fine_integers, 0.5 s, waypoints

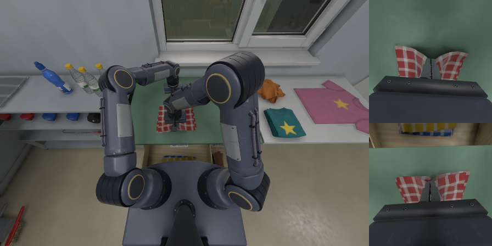R 390 49 839, 6 1 -100, -8 100 0, 2. L 593 67 839, -5 -1 -100, 7 -100 0, 2. Base. Head 0 60. Camera 40 1 1481, 50 0 -87, 0 -100 0
38971,4877,83913,-1173,30831,82,213,59295,6682,83905,31350,1155,-748,209,0,0,0,3,10504

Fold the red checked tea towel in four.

39668,4934,87608,-1184,30828,79,117,59967,6662,87543,31345,1147,-760,0,-18,0,0,3,10501
